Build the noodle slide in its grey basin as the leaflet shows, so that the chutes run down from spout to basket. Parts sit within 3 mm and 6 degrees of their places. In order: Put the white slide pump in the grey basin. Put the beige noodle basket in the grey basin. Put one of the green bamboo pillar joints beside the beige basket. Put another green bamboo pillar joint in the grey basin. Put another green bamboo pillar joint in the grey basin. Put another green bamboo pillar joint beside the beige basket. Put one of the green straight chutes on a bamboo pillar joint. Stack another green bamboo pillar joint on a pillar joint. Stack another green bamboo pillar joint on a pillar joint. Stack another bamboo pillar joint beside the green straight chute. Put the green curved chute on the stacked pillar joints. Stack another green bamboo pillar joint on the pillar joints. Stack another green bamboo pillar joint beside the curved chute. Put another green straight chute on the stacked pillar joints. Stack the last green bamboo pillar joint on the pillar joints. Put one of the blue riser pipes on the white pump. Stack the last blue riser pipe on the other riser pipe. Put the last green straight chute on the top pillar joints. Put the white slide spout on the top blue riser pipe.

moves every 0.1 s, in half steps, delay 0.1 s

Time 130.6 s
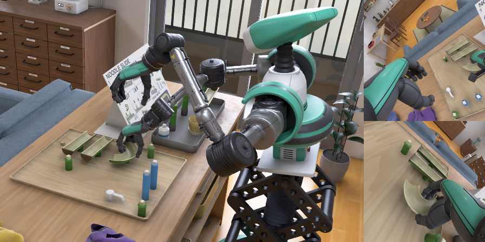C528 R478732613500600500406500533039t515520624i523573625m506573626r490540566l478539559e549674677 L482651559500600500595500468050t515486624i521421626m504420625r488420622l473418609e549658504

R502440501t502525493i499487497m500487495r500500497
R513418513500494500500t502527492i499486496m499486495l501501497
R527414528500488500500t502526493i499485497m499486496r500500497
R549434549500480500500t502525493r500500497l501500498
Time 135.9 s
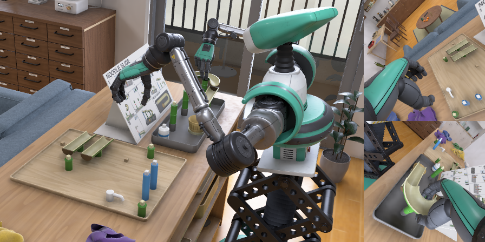C528 R548703739503600496471497404038t515520624i523573625m507573625r490542556l478542551e630663745 L483651559500600500595500468050t515486624i521421626m504420625r488420622l473418609e549658504

Rt500489500i500512500m500511500r500499504
R500496500t500491500i500509500r500497504l501498506
R501492498r500499505l500499503
R499472497
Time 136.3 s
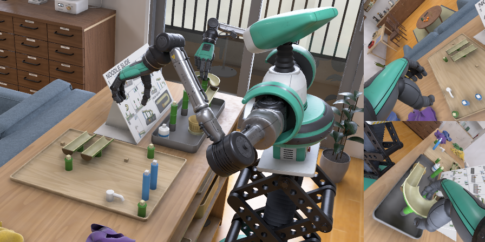C528 R548702738503600496471497404059t514510624i523584625m507584625r490540561l478540556e630663745 L483651559500600500595500468050t515486624i521421626m504420625r488420622l473418609e549658504

R496454492500502500500i501500500r500500504l500500502
R482458462500514500500r500500502
R468476426500526500500r500500502
R459494406499532502500l501500502
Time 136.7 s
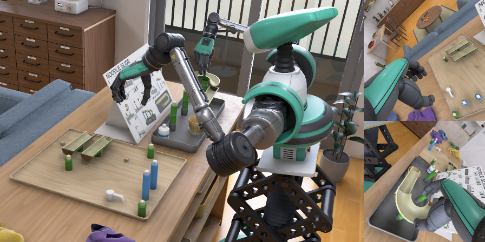C528 R545695733503600496465497407060t515509624i524584625m507584625r490540565l478540558e629662745 L483651559500600500595500468050t515486624i521421626m504420625r488420622l473418609e549658504

R455508401501534503500r500500501
R455514398501536503500
R455514398499536502500
R453514397499536502500
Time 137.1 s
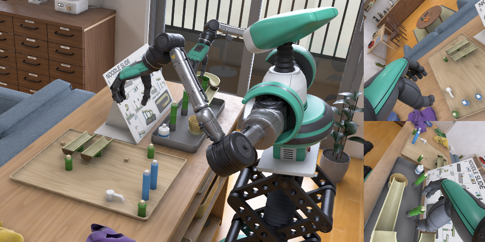C528 R535696709502600497440498420060t515509624i524584625m507584625r490540566l479539559e627663746 L483651559500600500595500468050t515486624i521421626m504420625r488420622l473418609e549658504

R454516395501536503500e460504502
R454516395501534503500
R454514395501534503500
R454514395499536502500
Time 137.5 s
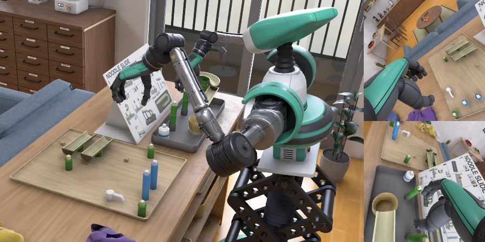C528 R525700688501600498421499438060t515509624i524584625m507584625r490540566l479540559e615665746 L483651559500600500595500468050t515486624i521421626m504420625r488420622l473418609e549658504

R454514395499536502500
R454514395501536503500
R454516395502536501500e388506462
R455514394502536501500e383504449
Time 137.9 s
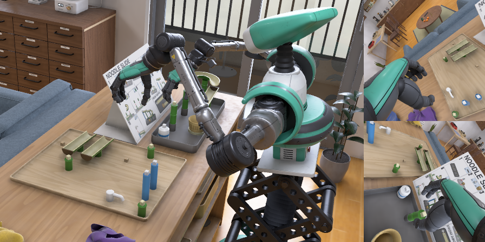C528 R515703666500600498408500461060t515509624i524584625m507584625r490540566l479540559e593667740 L483651559500600500595500468050t515486624i521421626m504420625r488420622l473418609e549658504

R454514395502536501500e384504436
R454516395500536500500e385506420
R454516395500536500500e394504411
R454518395502536501500e401504399
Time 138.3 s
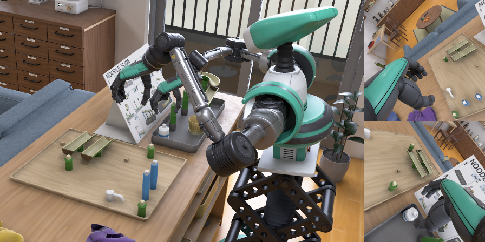C528 R505706645501600499401501486060t515509624i524584625m507584625r490540566l479540559e569668725 L483651559500600500595500468050t515486624i521421626m504420625r488420622l473418609e549658504

R455518398502534501500e414502391
R461534407502532501500e434510394
R469552424502526501500e454520410
R482564455500516500500e477526444
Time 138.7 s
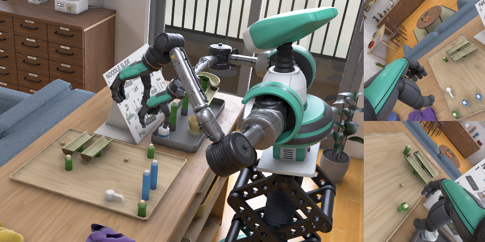C528 R497713626501600500400501509060t515509624i524584625m507584625r490540566l479540559e555670703 L482651558500600500595500468050t515486624i521421626m504420625r488420622l473418609e549658504

R495564485
R500540500
R501516503
hold
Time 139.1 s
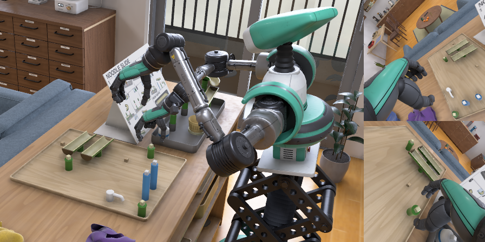C528 R496722624501600500401501512060t515509624i524584625m507584625r490540566l479540559e554674701 L483651559500600500595500468050t515486624i521421626m504420625r488420622l473418609e549658504

hold
R502512501502502501500t500504500i500497500m500497500
R505528503t500506500i500495500m500495500
R505542503500502500500i500495500
